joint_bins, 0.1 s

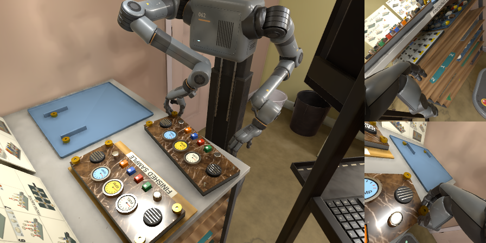R joints 91 26 -105 123 82 -97 -170, 370 -31 930, -1 0 -100, 26 -96 0, 27, tips 17 25 123, 26 69 124, 6 68 125, -13 40 66. L joints -52 17 -9 132 32 -47 -37, 252 251 782, 0 0 -100, -87 50 0, 80, tips 17 2 123, 28 -94 124, 6 -95 125, -17 -96 121. Torso joints 738. Base. Camera 1061 502 1533, -65 -46 -60, -59 81 1

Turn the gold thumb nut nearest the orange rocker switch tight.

128 128 128 128 128 128 128 41 128 134 126 128 127 127 128 126 127 128 128 126 128 128 128 128 128 128 128 213 128 128 128 128 128 128 128 128 128 128 128 128 128 128 128 128
